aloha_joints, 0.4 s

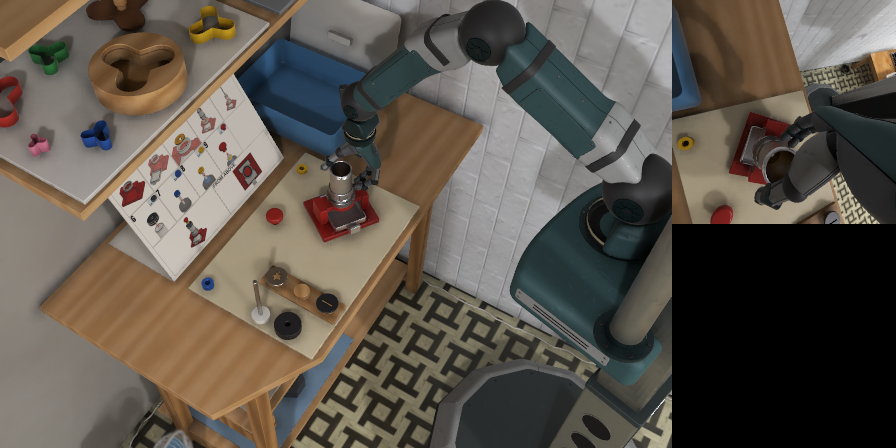R joints -12 52 93 35 146, 606 127 148, 42 43 -80, -55 -58 -60, 73, tips 15 3 124, 21 90 126, 4 90 125. Torso joints 791. Base. Camera -164 872 1426, 43 -40 -81, -69 -72 -1
[-0.217, 0.913, 1.624, 0.605, 2.553, 0.76, 0.015, 0.003, 0.124, 0.021, 0.090, 0.126, 0.004, 0.090, 0.125, 0.791, 0.000, 0.000, 0.000]

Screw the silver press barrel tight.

[-0.168, 0.961, 1.514, 0.666, 1.581, 0.76, 0.015, 0.002, 0.124, 0.021, 0.091, 0.126, 0.004, 0.091, 0.125, 0.791, 0.000, 0.000, 0.000]
